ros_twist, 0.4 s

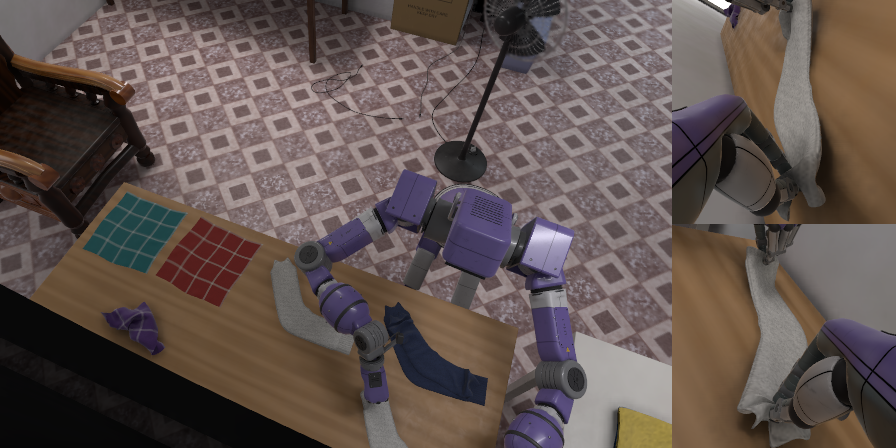R 548 -73 853, 0 0 -100, 84 54 0, 0, tips 15 40 125, 16 53 126, 6 45 63, -10 44 55. L 686 157 850, 41 -2 -91, 4 100 0, 0, tips 15 -40 122, 17 -54 124, 6 -45 62, -10 -43 56. Base. Camera 826 -91 2184, -47 -21 -86, -42 91 1

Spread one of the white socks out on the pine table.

right_twist: {linear: {x: -0.019, y: -0.011, z: 0.082}, angular: {x: 0.00, y: 0.00, z: 0.04}}
right_gripper: {position: 0.000}
right_thumb: {thumb_x: 0.000, thumb_y: 0.000, thumb_z: 0.000}
right_index: {index_x: 0.000, index_y: 0.000, index_z: 0.000}
right_middle: {middle_x: 0.000, middle_y: 0.000, middle_z: 0.000}
right_ring: {ring_x: 0.000, ring_y: 0.000, ring_z: 0.000}
left_twist: {linear: {x: -0.026, y: -0.010, z: 0.087}, angular: {x: 0.00, y: 0.18, z: 0.02}}
left_gripper: {position: 0.000}
left_thumb: {thumb_x: 0.000, thumb_y: 0.000, thumb_z: 0.000}
left_index: {index_x: 0.000, index_y: 0.000, index_z: 0.000}
left_middle: {middle_x: 0.000, middle_y: 0.000, middle_z: 0.000}
left_ring: {ring_x: 0.000, ring_y: 0.000, ring_z: 0.000}
cmd_vel: {linear: {x: 0.000, y: 0.000}, angular: {z: 0.000}}
